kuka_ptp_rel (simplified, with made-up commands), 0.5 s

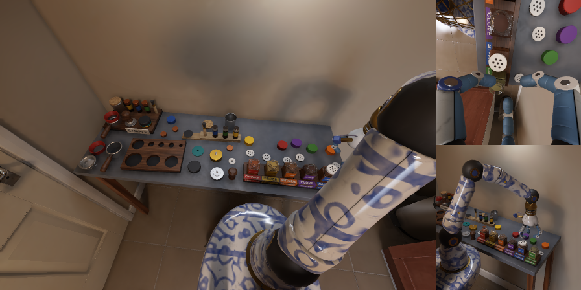R joints 27 19 -13 106 5 55 -19, 399 -263 965, 1 0 -100, 92 -39 0, 45, tips 0 -31 133, 26 15 133, -26 15 133. Torso joints 504. Base. Camera 12 159 1518, 58 7 -81, 11 -99 0

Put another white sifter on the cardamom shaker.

PTP_REL {A1 -1.68, A2 14.26, A3 -6.15, A4 -11.29, A5 8.22, A6 -1.19, A7 32.30}
GRIP(45.0)
